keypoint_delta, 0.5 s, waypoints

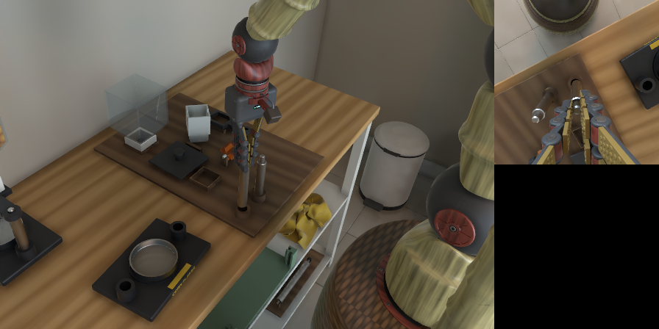R 39 668 794, 0 100 0, -85 0 -53, 9. Camera 1674, 4 65 76, 100 -6 0

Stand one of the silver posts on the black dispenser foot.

R365483361492501496508501506
